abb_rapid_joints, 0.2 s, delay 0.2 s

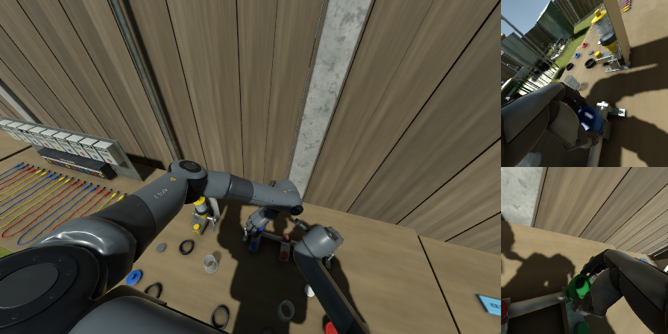R joints 0 18 -40 104 -23 -88 85, 473 -166 103, 1 1 -100, 73 -68 0, 47, tips 16 16 124, 27 80 125, 6 80 125, -15 73 121. L joints 66 25 -91 79 88 -98 -158, 475 91 99, 0 -2 -100, 68 -73 1, 47, tips 18 -14 124, 26 -79 125, 6 -77 125, -15 -72 121. Torso joints 835. Base. Camera 131 23 775, 70 21 -68, 29 -96 0
T_ROB_R: MoveAbsJ [-0.2,17.9,-40.0,104.0,-23.1,-87.9,84.9], vmax, fine, tool0;
T_ROB_R: g_MoveTo 47.3;
T_ROB_R: Set_thumb [16.5,16.2,123.8];
T_ROB_R: Set_index [26.6,80.2,125.1];
T_ROB_R: Set_middle [5.6,79.9,124.8];
T_ROB_R: Set_ring [-14.9,72.9,120.7];
T_ROB_L: MoveAbsJ [66.2,24.8,-91.0,78.6,87.8,-98.4,-158.2], vmax, fine, tool0;
T_ROB_L: g_MoveTo 47.2;
T_ROB_L: Set_thumb [18.3,-14.3,124.0];
T_ROB_L: Set_index [26.4,-78.9,125.1];
T_ROB_L: Set_middle [5.6,-77.2,124.7];
T_ROB_L: Set_ring [-14.8,-72.1,121.3];
Set_torso [835.5];
Set_base [0.0,0.0,0.0];

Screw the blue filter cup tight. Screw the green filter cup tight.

T_ROB_R: MoveAbsJ [-1.6,27.8,-41.7,109.8,-15.6,-75.6,71.8], vmax, fine, tool0;
T_ROB_R: g_MoveTo 58.5;
T_ROB_R: Set_thumb [16.3,8.4,123.7];
T_ROB_R: Set_index [26.7,86.3,125.0];
T_ROB_R: Set_middle [5.6,86.1,124.8];
T_ROB_R: Set_ring [-16.1,82.6,120.7];
T_ROB_L: MoveAbsJ [63.7,25.4,-84.9,73.5,94.1,-97.9,-145.5], vmax, fine, tool0;
T_ROB_L: g_MoveTo 57.9;
T_ROB_L: Set_thumb [18.1,-8.0,124.0];
T_ROB_L: Set_index [27.5,-85.6,125.0];
T_ROB_L: Set_middle [5.6,-83.8,124.7];
T_ROB_L: Set_ring [-16.0,-81.8,121.3];
Set_base [0.1,0.0,0.0];
